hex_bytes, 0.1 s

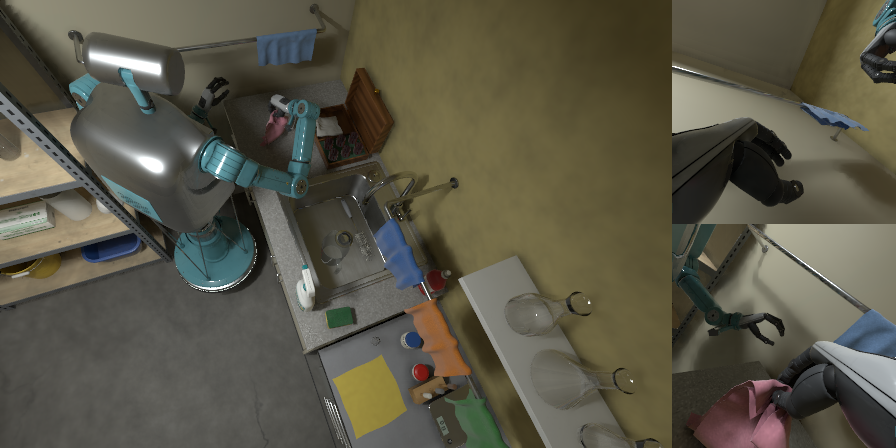R -93 1101 969, -26 94 23, -70 -34 63, 0, tips 15 43 122, 21 55 124, 4 54 123. L -308 1118 1098, 66 3 75, -1 100 -3, 33, tips 15 -23 124, 21 -71 125, 4 -71 125. Base. Camera 1278, 14 91 40, 99 -15 0

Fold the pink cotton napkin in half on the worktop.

80180E7F0800800800FFF800800800800800800800800800800800800800800800A84800800800800800800800800800800800800
